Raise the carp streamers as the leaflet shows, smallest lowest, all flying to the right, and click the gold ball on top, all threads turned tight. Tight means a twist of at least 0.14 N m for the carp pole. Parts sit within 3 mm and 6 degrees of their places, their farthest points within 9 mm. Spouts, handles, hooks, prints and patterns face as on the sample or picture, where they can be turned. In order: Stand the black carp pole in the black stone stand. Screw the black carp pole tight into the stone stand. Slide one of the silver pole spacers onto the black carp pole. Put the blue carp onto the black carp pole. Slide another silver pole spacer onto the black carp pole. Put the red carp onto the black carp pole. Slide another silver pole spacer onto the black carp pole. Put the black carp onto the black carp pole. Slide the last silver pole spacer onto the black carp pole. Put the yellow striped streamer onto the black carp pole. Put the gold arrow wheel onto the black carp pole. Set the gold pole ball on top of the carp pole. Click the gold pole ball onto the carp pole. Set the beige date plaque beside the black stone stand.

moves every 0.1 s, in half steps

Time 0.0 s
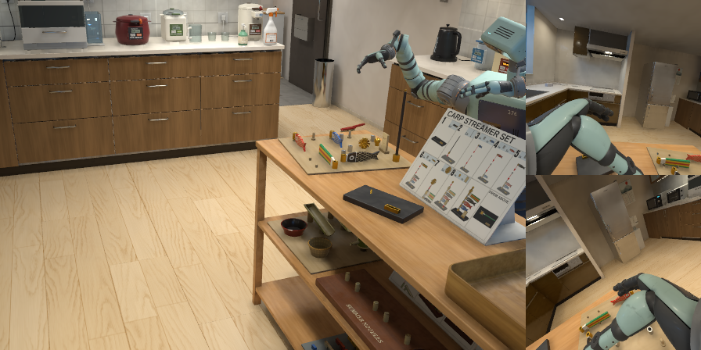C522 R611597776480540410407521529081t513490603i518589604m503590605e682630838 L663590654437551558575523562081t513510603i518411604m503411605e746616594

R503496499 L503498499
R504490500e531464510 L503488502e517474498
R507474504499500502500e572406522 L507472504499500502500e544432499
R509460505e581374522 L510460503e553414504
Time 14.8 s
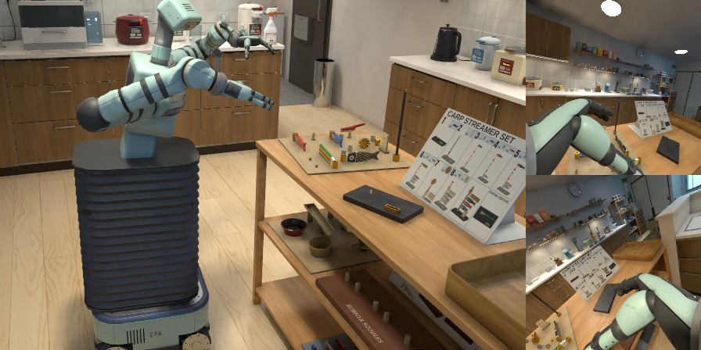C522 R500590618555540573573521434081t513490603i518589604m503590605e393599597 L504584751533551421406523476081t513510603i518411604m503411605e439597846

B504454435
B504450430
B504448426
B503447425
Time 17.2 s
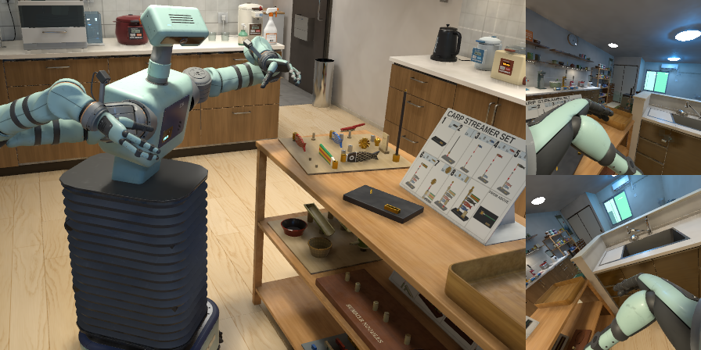C522 R446590526585539535529521407081t513490603i518589604m503590605e343599563 L517583638488552415407524527081t513510603i518411604m503411605e514597750

B534528500
B532526500
B524519500
B511510500
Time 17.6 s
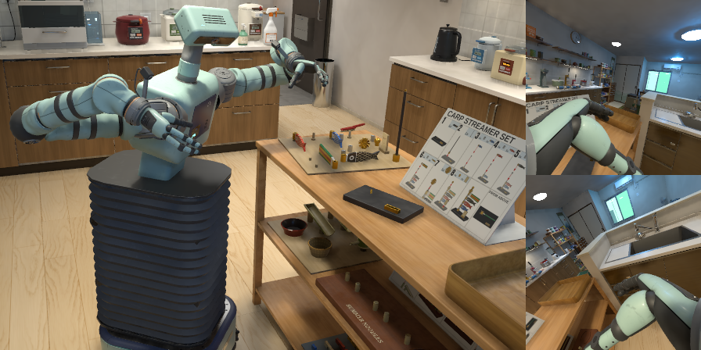C522 R466590535585541535528521406081t513490603i518589604m503590605e358599570 L538584647487551415406522527081t513510603i518411604m503411605e530597757

hold
hold
hold
hold
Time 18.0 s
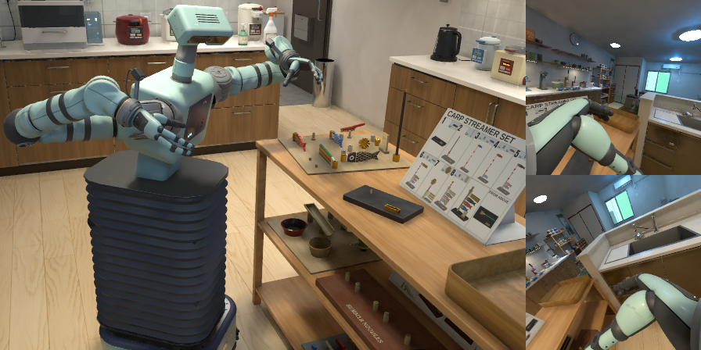C522 R463590534585539535529521407081t513490603i518589604m503590605e358599571 L534583646488552415407524527081t513510603i518411604m503411605e530597757

hold
hold
hold
hold
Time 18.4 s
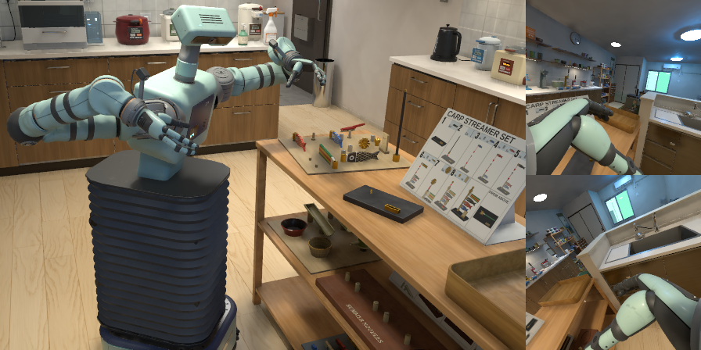C522 R464590535585540535529521406081t513490603i518589604m503590605e359599571 L535583646488551415407523527081t513510603i518411604m503411605e530597757

hold
hold
hold
Li501500500
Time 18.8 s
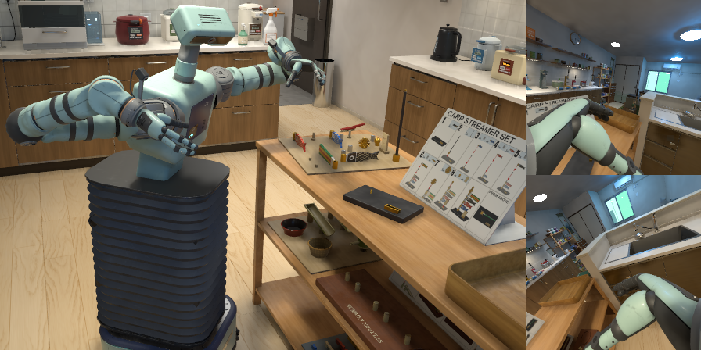C522 R464590534585540535529521407081t513490603i518589604m503590605e359599570 L535583646488551415407523527081t513510603i518411604m503411605e530597757

Li502500500m501500500
Lm502500500
hold
hold
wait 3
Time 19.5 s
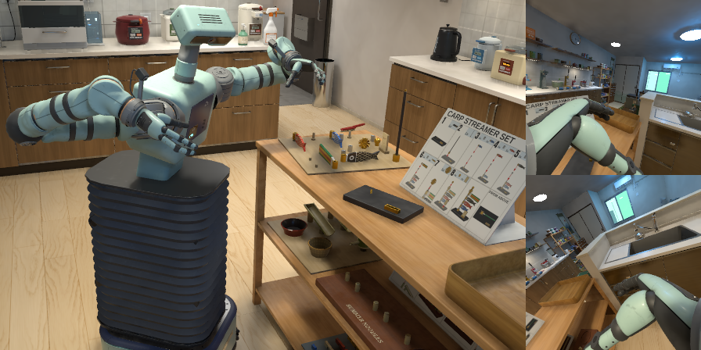C522 R464590534585540535529521407081t513490603i518589604m503590605e359599570 L535583646488551415407523527081t513510603i520411604m505411605e530597757

L504498505499498502500
L524498514496492503500e498516508
L556502527494486506500e494532515
L585510545491476509500e487544523
